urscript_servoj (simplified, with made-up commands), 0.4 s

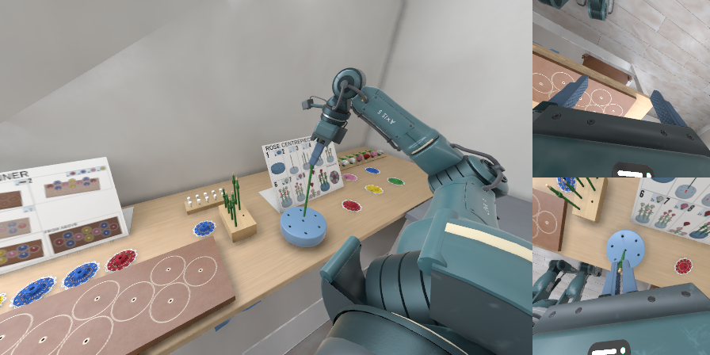R joints 126 94 -93 103 -83 107 -5, 355 -495 306, 25 7 -96, 28 -96 0, 6. L joints 125 79 -108 124 -75 100 -134, 338 331 235, 0 0 -100, 0 100 0, 110. Torso joints 369. Base. Head -43 30. Camera 96 -62 522, 64 -59 -50, -68 -73 0
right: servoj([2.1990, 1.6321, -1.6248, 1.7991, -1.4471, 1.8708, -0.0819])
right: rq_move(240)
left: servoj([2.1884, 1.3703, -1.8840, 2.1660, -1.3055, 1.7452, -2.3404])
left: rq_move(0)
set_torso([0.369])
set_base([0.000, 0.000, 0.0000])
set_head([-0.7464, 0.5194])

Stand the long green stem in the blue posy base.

right: servoj([2.2017, 1.6596, -1.6082, 1.8059, -1.4528, 1.8943, -0.0980])
right: rq_move(255)
set_head([-0.7449, 0.5196])
